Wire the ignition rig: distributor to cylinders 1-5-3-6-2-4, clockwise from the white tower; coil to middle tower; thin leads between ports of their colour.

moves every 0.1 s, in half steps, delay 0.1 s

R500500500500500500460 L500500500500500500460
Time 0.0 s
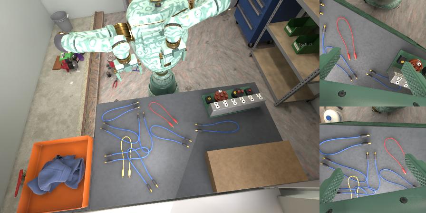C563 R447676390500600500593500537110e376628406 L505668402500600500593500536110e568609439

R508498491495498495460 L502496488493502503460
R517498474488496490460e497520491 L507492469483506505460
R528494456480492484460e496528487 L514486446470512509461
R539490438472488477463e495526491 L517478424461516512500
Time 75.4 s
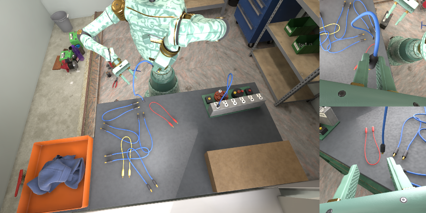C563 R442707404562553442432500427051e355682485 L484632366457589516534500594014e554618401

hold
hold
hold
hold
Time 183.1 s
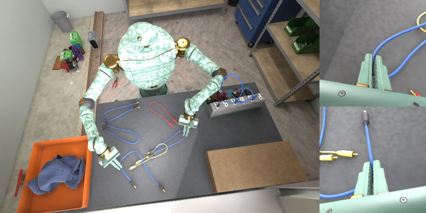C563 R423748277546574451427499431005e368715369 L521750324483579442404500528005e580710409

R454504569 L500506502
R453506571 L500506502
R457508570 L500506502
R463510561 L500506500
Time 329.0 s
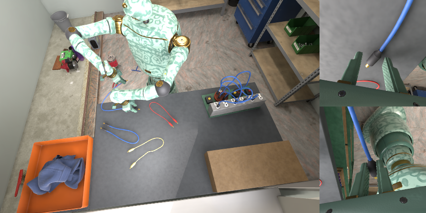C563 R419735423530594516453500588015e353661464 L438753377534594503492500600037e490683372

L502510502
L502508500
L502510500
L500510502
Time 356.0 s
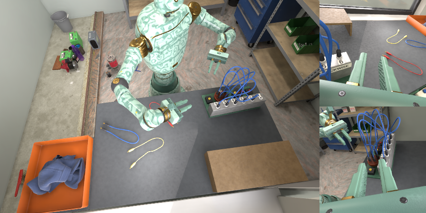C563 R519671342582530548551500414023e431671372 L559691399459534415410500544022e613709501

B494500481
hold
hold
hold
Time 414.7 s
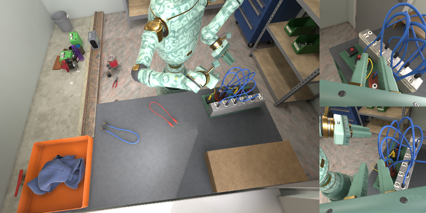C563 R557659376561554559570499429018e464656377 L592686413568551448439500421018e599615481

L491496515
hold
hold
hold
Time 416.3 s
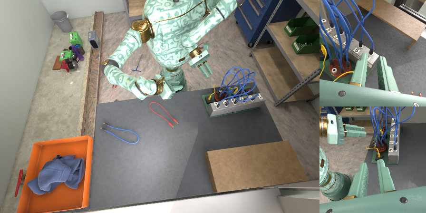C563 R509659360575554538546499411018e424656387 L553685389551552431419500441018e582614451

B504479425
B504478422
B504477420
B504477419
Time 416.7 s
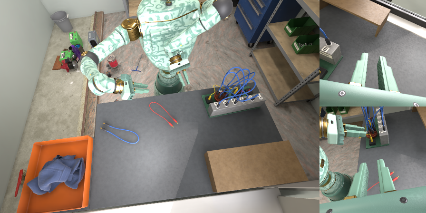C563 R470659357582554520524499403018e394656403 L518685375533552421408500462018e561614430

B504477419
B503476418
B503476419
B504477421
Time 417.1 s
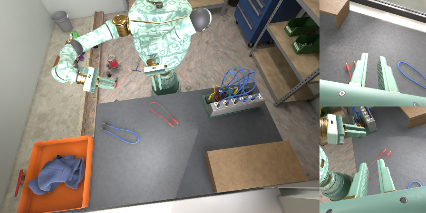C563 R427659365584554499499499400018e366656428 L479685371512552415401500486018e535614412

B504479424
B504480428
B503480432
B503481436
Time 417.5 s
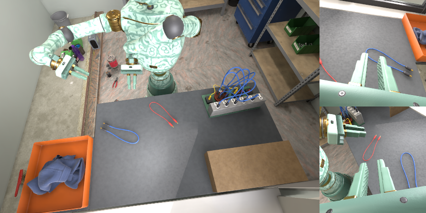C563 R392659382582554479476499403018e346656458 L443685375493552415400500509018e506614403

B503483441
B503485448
B503487454
B502489460
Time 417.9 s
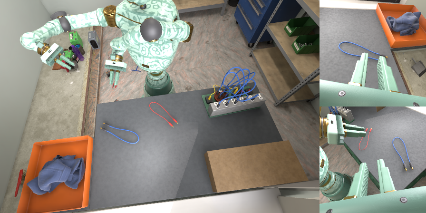C563 R365659401576553464458499409018e334656489 L415685385476551418404500528018e479614400

B502491467
B502493475
B501495483
L504500499502500500500 B500497491
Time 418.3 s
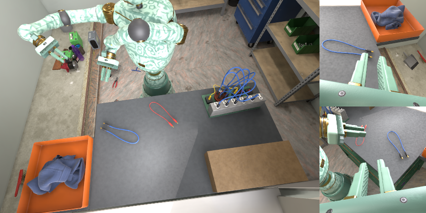C563 R356659410573553458451499413018e332656499 L404685390470551420406500535018e470614400

hold
hold
hold
hold
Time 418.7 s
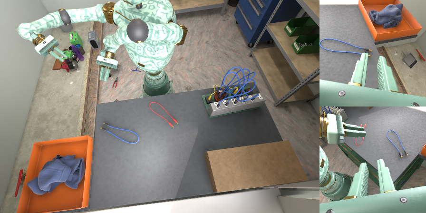C563 R355659412573554457450499413018e331656501 L403685391469552420407500536018e468614400

hold
hold
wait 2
R500508500e499516496 L500508500e499512496
R500524500e497540491 L500524500e498530489
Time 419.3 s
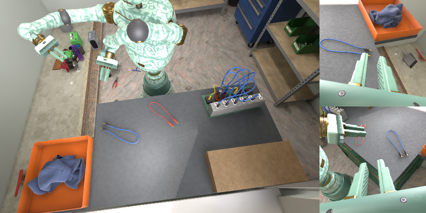C563 R355659412573554458450499413018e331656501 L403685391469552420407500536018e468614400

R500542498e495558491 L500542498e495546485
R499552496e495562493 L500552498e491554484
R500550498e495560495 L500550500e490550486
R502540502e495552495 L500542502500500500500e494544489
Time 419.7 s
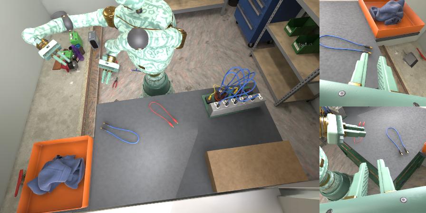C563 R355668411573554458450500413018e330667500 L403693391469552420407500536018e467623397

R502536502e495552495 L502536502e495542491
R502538502e495554495 L502536500e495542491
R502532502e493550493 L502530500e497538491
R504514503e495534493 L502514502e499524494
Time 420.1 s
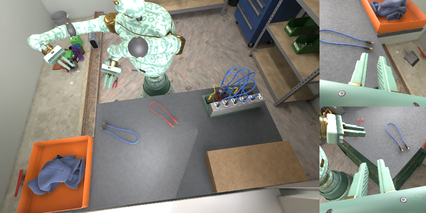C563 R355677411573554457450499413018e329679499 L403703391469552421407500536018e465633395

R504500503e499514494
hold
hold
R500502500
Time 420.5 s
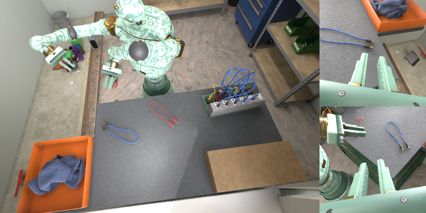C563 R355679412573554457450499413018e329683498 L403704391469552420407500536018e465636394

L500502500500500500513
L501500494504496499500
L499500484513488496500
L495502473521480494500
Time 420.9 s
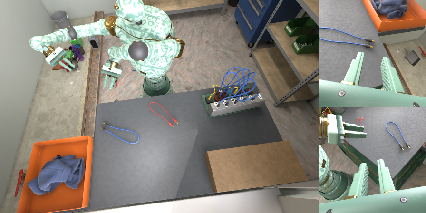C563 R355679412573553457450499413018e329684498 L403704390471553421406500535031e465636394

L492502462530472493500
L491504456536468494500
L492506452539464495500
L492510452541462497500
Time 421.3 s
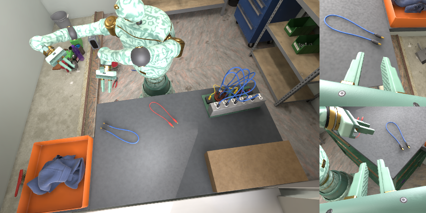C563 R355679412573553457450499413018e329684498 L401705383489571430401500515031e467641388

L492512454542462501500
L491512456542462505500
L491514456539462507500
L491520456539462511500
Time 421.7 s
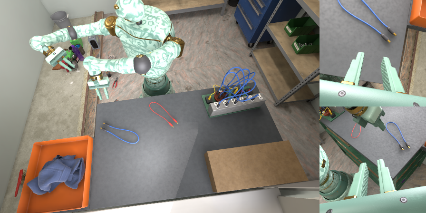C563 R355679412573554457450499413018e329684498 L399708372506590456401500486031e467649384

L491522458538462513500
L493526460538462517500
L492530462537462521500
L494534464535462522500
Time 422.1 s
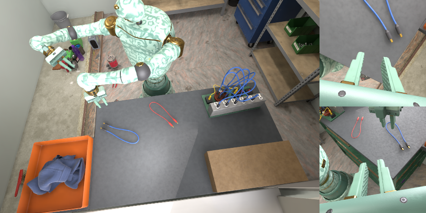C563 R355679412573553457450499413018e329684498 L397713363506599488410500457031e465659381

L494538466534462524500
L493544468532462528500
L493552468529462529500
L495564473527462531500
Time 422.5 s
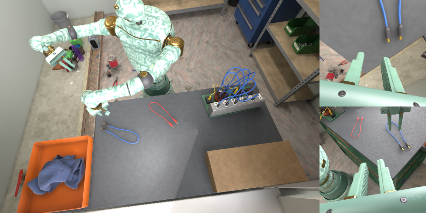C563 R355679412573553457450499413018e329684498 L395723355484597516428500430031e471675374

L494576477525462533500
L495578481519468530500
L498572489512478522500
L499560496506488513500
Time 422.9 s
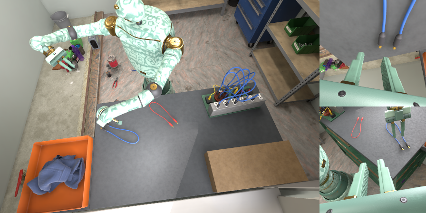C563 R355679411573554457450499413018e329684498 L393737350460588525447500415031e479688370

L500544500503496507500
L500526500
L500510500
L500500502498500500500
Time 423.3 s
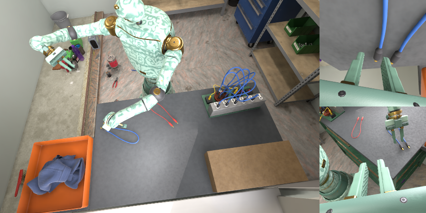C563 R355679412573553457450499413018e329684498 L393747349453585526452500412031e482696371

hold
hold
hold
L498498500
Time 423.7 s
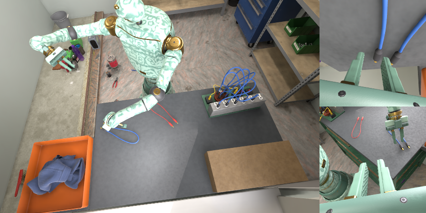C563 R355679412573553457450499413018e329684498 L393747349454585525452500412031e482696371

L494498501500498500500
L492500501500496500500
L492502501500496500500
L492502501
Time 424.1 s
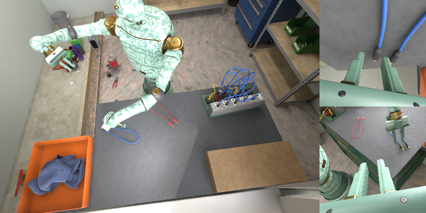C563 R355679412573553457450499413018e329684498 L392748349453585525453500412031e481696371

L490502500500498500500
L490504500500498500500
L494506499500496500500
L496508499
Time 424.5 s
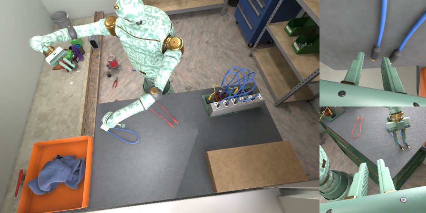C563 R355679412573553457450499413018e329684498 L389749349453585524455500411031e478696373

L496508501
L496508501
L496508501
L498510500500498500500
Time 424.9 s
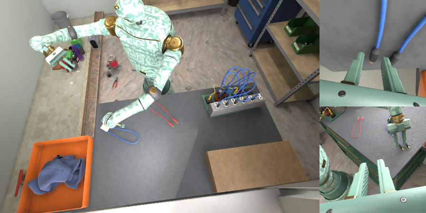C563 R355679412573553457450499413018e329684498 L388751349453585524456500410031e476697374

L500510500
L500508502
L500508502
L500508500
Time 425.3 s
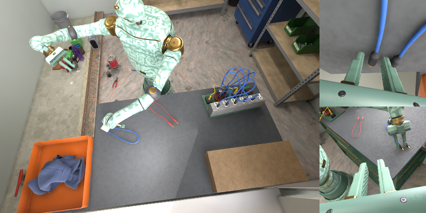C563 R355679412573553457450499413018e329684498 L388753349452585523456500410031e476698374

L502508500
L502510500
L500498500
hold
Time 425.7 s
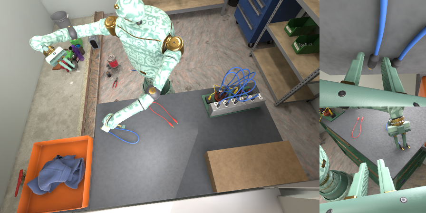C563 R355679412573553457450499413018e329683498 L388754349452585523456500410031e475698375

hold
L502500502
hold
hold
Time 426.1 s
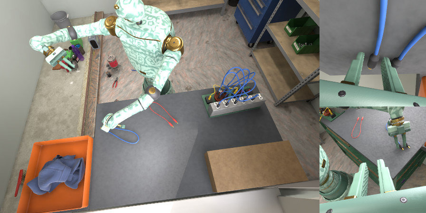C563 R355679412573553457450499413018e329684498 L388754349452585523456500410031e475698375

R500500500500500500532 L502500500500500500469
L502496500
R502498500 L502476500500502500500
L502452502500504500500
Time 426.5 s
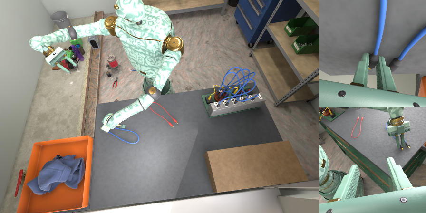C563 R355679411573553457450499413050e329684498 L388753349453585523456500410014e475698375

R502498502 L501426504498504500500
L503408509498506498500
R504500499 L505396515499512496500
R507500497500502500500 L507392519497516493500
